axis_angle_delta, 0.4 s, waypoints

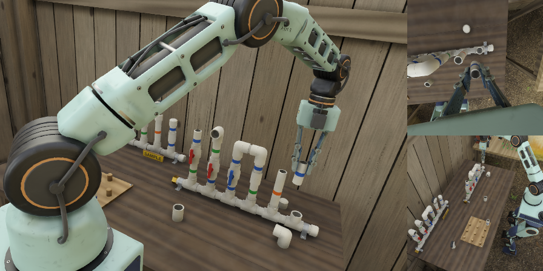R 567 -306 237, -2 0 -100, 15 -99 0, 25. Base. Camera -177 -302 564, 85 36 -37, 43 -89 12

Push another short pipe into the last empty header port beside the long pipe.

position: 2.0 -2.5 -8.0; rotation: -0.32 -0.84 -0.43 1.0; gripper: 1.4
base: 0.0 0.0 0.0
